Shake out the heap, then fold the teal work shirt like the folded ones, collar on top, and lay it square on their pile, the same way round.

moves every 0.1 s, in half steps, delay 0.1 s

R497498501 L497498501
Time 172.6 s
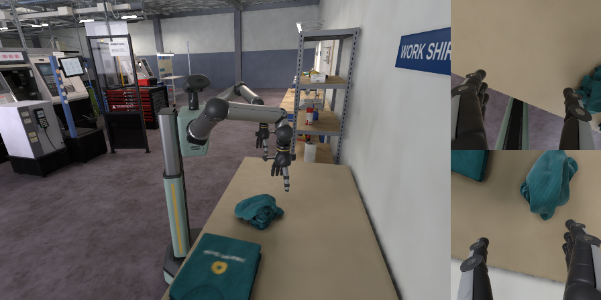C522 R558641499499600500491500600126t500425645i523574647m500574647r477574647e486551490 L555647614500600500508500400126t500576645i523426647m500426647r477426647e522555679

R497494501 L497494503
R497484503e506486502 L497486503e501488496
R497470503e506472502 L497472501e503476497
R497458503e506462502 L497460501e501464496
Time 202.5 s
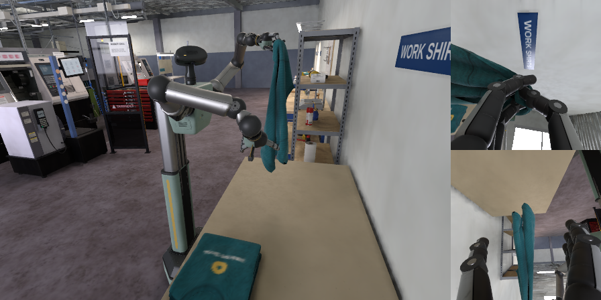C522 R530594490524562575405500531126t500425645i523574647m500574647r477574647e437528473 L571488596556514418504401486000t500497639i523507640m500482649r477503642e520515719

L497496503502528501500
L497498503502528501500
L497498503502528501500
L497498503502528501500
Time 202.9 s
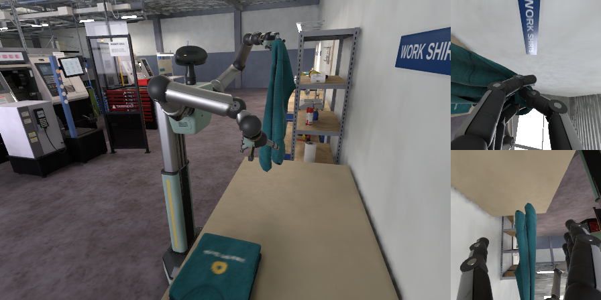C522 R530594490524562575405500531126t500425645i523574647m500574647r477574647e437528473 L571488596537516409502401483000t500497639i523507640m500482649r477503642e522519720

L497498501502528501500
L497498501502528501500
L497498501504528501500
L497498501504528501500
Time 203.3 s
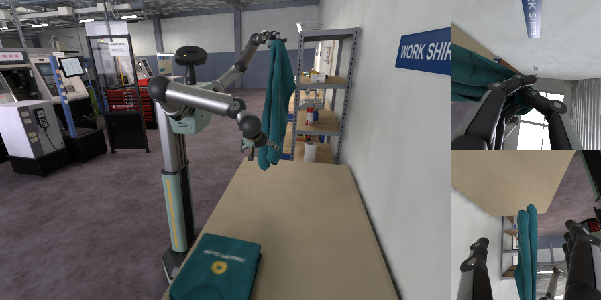C522 R530594490524562575405500531126t500425645i523574647m500574647r477574647e437528473 L570488596517518403498402481000t500496639i523507640m500482649r477503642e525522719

L498498499502528501500
L498498499502528501500
L497498501502528501500
L497496501502528501500r500507497
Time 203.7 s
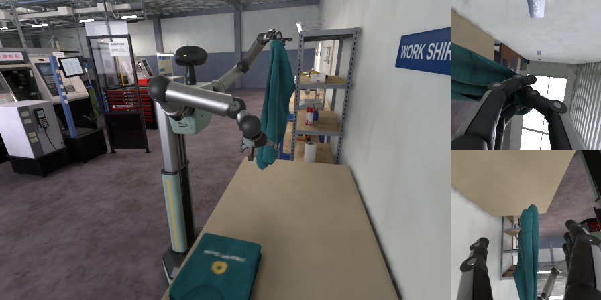C522 R530594490524562575405500531126t500425645i523574647m500574647r477574647e437528473 L570488595496521402495402479000t500496639i523507640m500482649r477503642e529521714

L498498499502528501500
L496498499502528501500i500501500
L496498499504528501500
L498498499504528501500m500529488
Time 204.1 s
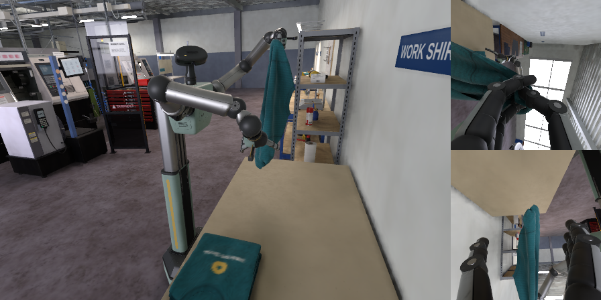C522 R530594490524562575405500531126t500425645i523574647m500574647r477574647e437528473 L570488595472523407490403479000t500496639i523507640m500482649r477503643e534518704

L498498499502528501500
L496498499502528501500
L496498501502526501500
L496498501504526501500
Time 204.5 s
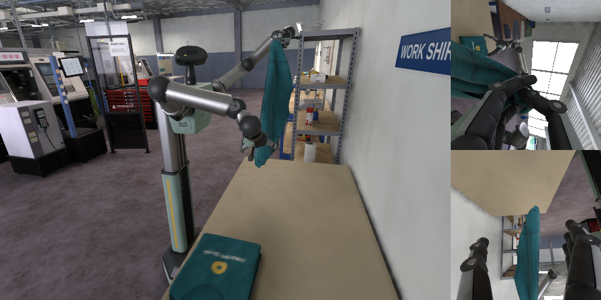C522 R530594490524562575405500531126t500425645i523574647m500574647r477574647e437528473 L569487594455525414487403479000t500496639i523508640m500482649r477503643e537516696

L496498501502522501500
L496500499501516503500
hold
L496498505500502500500
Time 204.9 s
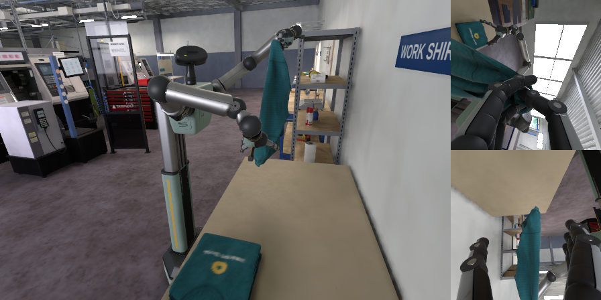C522 R530594489524562575405500531126t500425645i523574647m500574647r477574647e437528473 L569488593442526423484403480000t500496639i523508640m500482649r477503643e539514686

hold
hold
hold
hold
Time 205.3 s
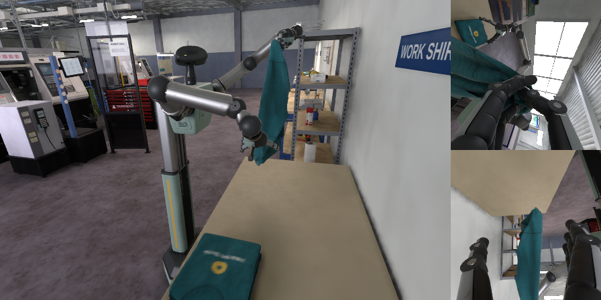C522 R530594490524562575405500531126t500425645i523574647m500574647r477574647e437528473 L569487594441526423484403480000t500496639i523508640m500482649r477503643e539514686

L500498500
L498498499
hold
hold
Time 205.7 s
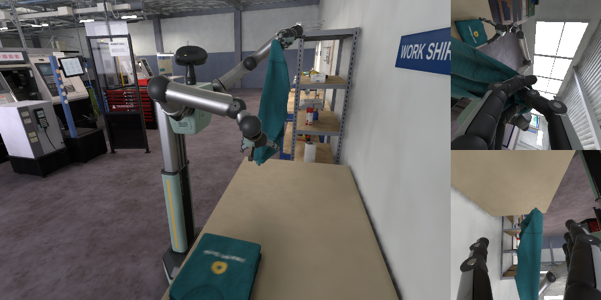C522 R530594490524562575405500531126t500425645i523574647m500574647r477574647e437528473 L569487593441526423484403480000t500496639i523508640m500482649r477503643e539514685

hold
hold
hold
hold
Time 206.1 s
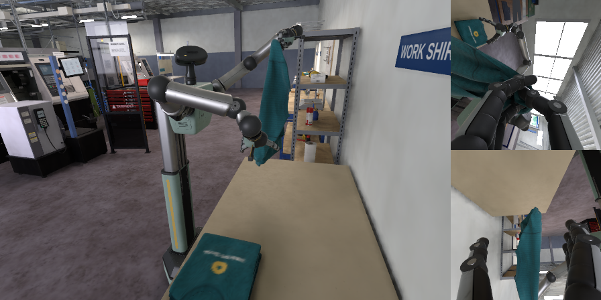C522 R530594490524562575405500531126t500425645i523574647m500574647r477574647e437528473 L569487593441526423484403480000t500496639i523508640m500482649r477503643e539514685

hold
hold
hold
hold
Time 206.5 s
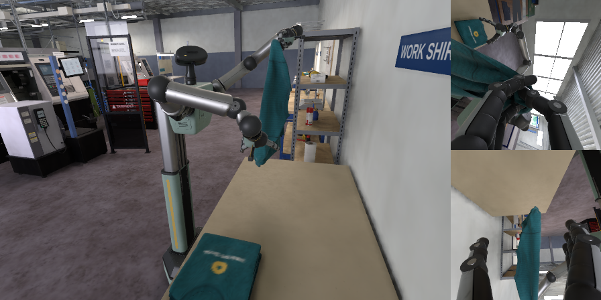C522 R530594490524562575405500531126t500425645i523574647m500574647r477574647e437528473 L569487593441526423484403480000t500496639i523508640m500482649r477503643e539514685

hold
hold
hold
hold
hold
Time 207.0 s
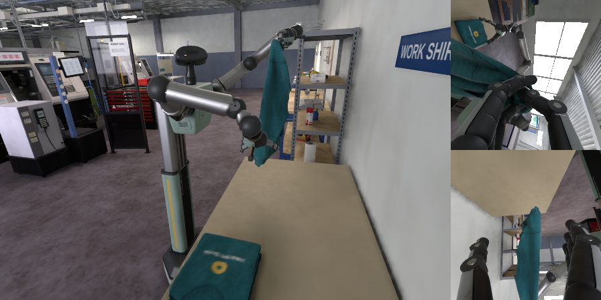C522 R530594490524562575405500531126t500425645i523574647m500574647r477574647e437528473 L569487593441526423484403480000t500496639i523508640m500482649r477503643e539514685

hold
hold
hold
hold
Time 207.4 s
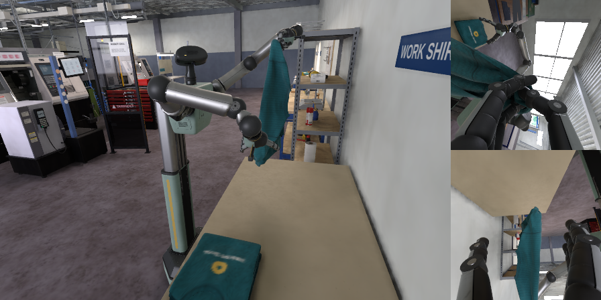C522 R530594490524562575405500531126t500425645i523574647m500574647r477574647e437528473 L569487593441526423484403480000t500496639i523508640m500482649r477503643e539514685

hold
hold
hold
L490498505500504500500
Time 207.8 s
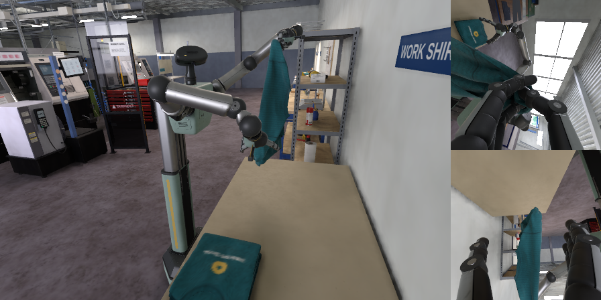C522 R530594490524562575405500531126t500425645i523574647m500574647r477574647e437528473 L569487593441526423484403480000t500496639i523508640m500482649r477503643e539514685

L483498507500510500500
L475498507500516500500
L468498507499518502500
L466500508499520502500
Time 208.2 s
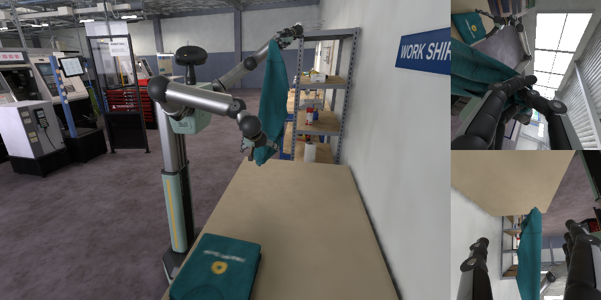C522 R530594490524562575405500531126t500425645i523574647m500574647r477574647e437528473 L565487594435526429482403481000t500496639i523508640m500482649r477503643e540514684

L465500510500522500500
L465498510500522500500
L466498508500520500500
L466498508500520500500
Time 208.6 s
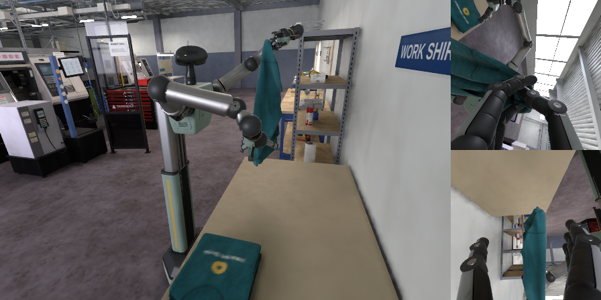C522 R530594490524562575405500531126t500425645i523574647m500574647r477574647e437528473 L557487595424526441479403484000t500496639i523508640m500482649r477503643e541515681

L466498508500520500500
L468500509500520500500
L466500508500522500500
L465498510500522500500t500484489
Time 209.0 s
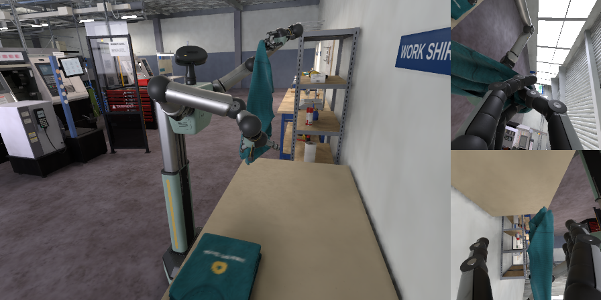C522 R530594490524562575405500531126t500425645i523574647m500574647r477574647e437528473 L551487596416526452477403487000t500496639i523508640m500482649r477503643e542516678

L465498510499520502500
L466498508499520502500
L466498508500522500500
L466500508500520500500t500484489
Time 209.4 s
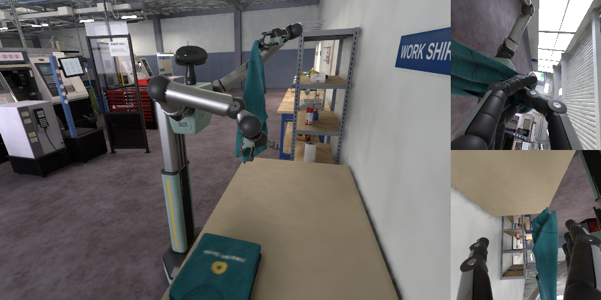C522 R530594490524562575405500531126t500425645i523574647m500574647r477574647e437528473 L543487598409526468476403492000t500496639i523508640m500482650r477503643e544517674

L466500508500520500500
L472498508500516500500
L479498508500512500500r500507496
hold
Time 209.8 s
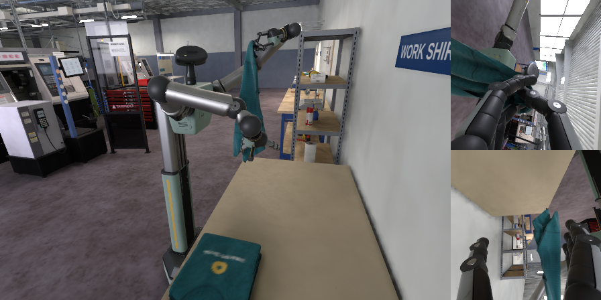C522 R530594489524562575405500531126t500425645i523574647m500574647r477574647e437528473 L537487598406526478475403494000t500495639i523508640m500482650r477503643e544518672

hold
hold
hold
hold
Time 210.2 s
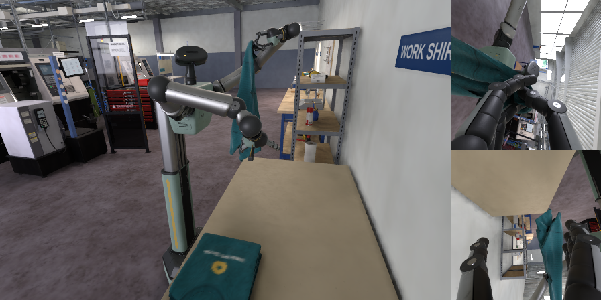C522 R530594490524562575405500531126t500425645i523574647m500574647r477574647e437528473 L537487599406526479475403495000t500495639i523508640m500481650r477503643e545518671

L496500505
hold
hold
hold
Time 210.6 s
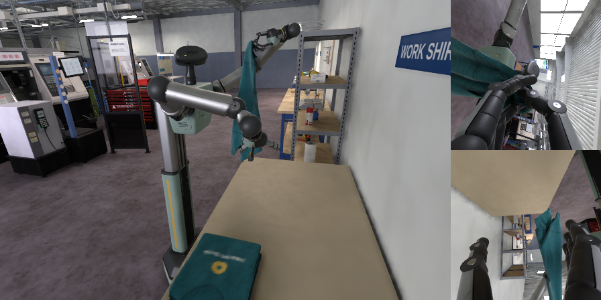C522 R530594490524562575405500531126t500425645i523574647m500574647r477574647e437528473 L537487599406526479475403495000t500495639i523508640m500481650r477503643e545519672

hold
R496498501
R494496498501500498500
R492494493501502496500
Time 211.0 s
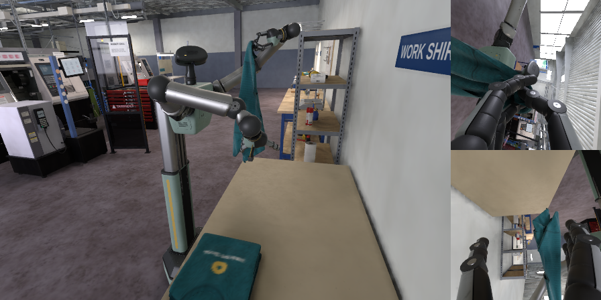C522 R530594489524562575405500531126t500425645i523574647m500574647r477574647e437528473 L537487599406526479475403495000t500495639i523508640m500481650r477503643e545519672

R487494488501504496500
R484494484501506496500
R481494481503508497500
R478494478506508495500
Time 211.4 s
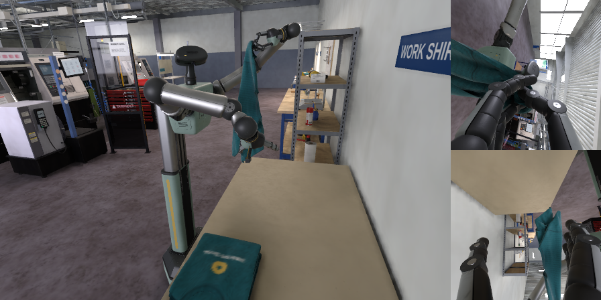C522 R527593486528560575406502534126t500425645i523574647m500574647r477574647e433529472 L537487599406526479475403495000t500495639i523508640m500481650r477503643e545519672

R476494476506508494500
R472496474506508494500e473512498
R471498474506510494500e469512499
R470500476509510492500e468524496
